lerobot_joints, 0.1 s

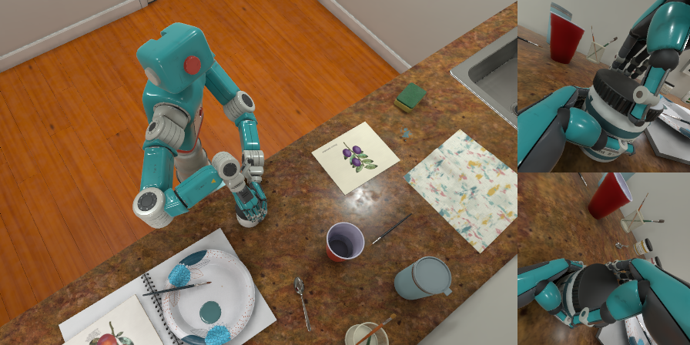R joints 132 85 -113 132 64 -94 83, 306 -282 76, 0 1 -100, 77 -64 0, 63, tips 12 -8 81, 14 69 82, 2 69 83, -9 69 81, -18 64 70. L joints 56 -17 -71 64 56 -15 70, 302 -287 34, -38 -90 -19, -92 39 0, 63, tips 10 8 81, 15 -69 82, 3 -67 84, -7 -68 81, -19 -69 67. Torso joints 325. Camera 391 -631 1028, -7 43 -90, 99 17 0
{"right_j1.pos": 132.3, "right_j2.pos": 85.1, "right_j3.pos": -113.2, "right_j4.pos": 131.8, "right_j5.pos": 64.3, "right_j6.pos": -94.2, "right_j7.pos": 82.7, "right_grip.pos": 100, "right_thumb_x.pos": 11.8, "right_thumb_y.pos": -7.8, "right_thumb_z.pos": 81.1, "right_index_x.pos": 13.9, "right_index_y.pos": 69.3, "right_index_z.pos": 82.1, "right_middle_x.pos": 2.4, "right_middle_y.pos": 69.3, "right_middle_z.pos": 82.7, "right_ring_x.pos": -9.0, "right_ring_y.pos": 68.5, "right_ring_z.pos": 80.7, "right_little_x.pos": -17.9, "right_little_y.pos": 63.6, "right_little_z.pos": 69.9, "left_j1.pos": 56.0, "left_j2.pos": -17.4, "left_j3.pos": -71.5, "left_j4.pos": 63.9, "left_j5.pos": 55.6, "left_j6.pos": -15.5, "left_j7.pos": 69.9, "left_grip.pos": 100, "left_thumb_x.pos": 10.3, "left_thumb_y.pos": 7.9, "left_thumb_z.pos": 81.0, "left_index_x.pos": 14.6, "left_index_y.pos": -69.3, "left_index_z.pos": 82.1, "left_middle_x.pos": 3.3, "left_middle_y.pos": -66.8, "left_middle_z.pos": 84.0, "left_ring_x.pos": -7.2, "left_ring_y.pos": -68.0, "left_ring_z.pos": 81.1, "left_little_x.pos": -18.8, "left_little_y.pos": -68.9, "left_little_z.pos": 66.5, "t1.pos": 325.3}

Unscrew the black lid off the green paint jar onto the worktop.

{"right_j1.pos": 131.9, "right_j2.pos": 92.0, "right_j3.pos": -111.3, "right_j4.pos": 131.8, "right_j5.pos": 66.3, "right_j6.pos": -84.1, "right_j7.pos": 61.7, "right_grip.pos": 82, "right_thumb_x.pos": 8.6, "right_thumb_y.pos": 9.3, "right_thumb_z.pos": 83.1, "right_index_x.pos": 13.3, "right_index_y.pos": 56.7, "right_index_z.pos": 84.8, "right_middle_x.pos": 3.2, "right_middle_y.pos": 60.6, "right_middle_z.pos": 83.5, "right_ring_x.pos": -7.8, "right_ring_y.pos": 65.0, "right_ring_z.pos": 81.1, "right_little_x.pos": -17.9, "right_little_y.pos": 63.4, "right_little_z.pos": 70.0, "left_j1.pos": 56.0, "left_j2.pos": -17.5, "left_j3.pos": -71.6, "left_j4.pos": 63.6, "left_j5.pos": 55.8, "left_j6.pos": -15.4, "left_j7.pos": 69.8, "left_grip.pos": 81, "left_thumb_x.pos": 8.6, "left_thumb_y.pos": -38.4, "left_thumb_z.pos": 77.2, "left_index_x.pos": 13.4, "left_index_y.pos": -45.4, "left_index_z.pos": 85.0, "left_middle_x.pos": 2.6, "left_middle_y.pos": -49.0, "left_middle_z.pos": 83.0, "left_ring_x.pos": -6.8, "left_ring_y.pos": -56.2, "left_ring_z.pos": 82.5, "left_little_x.pos": -18.9, "left_little_y.pos": -68.9, "left_little_z.pos": 66.5, "t1.pos": 325.0}
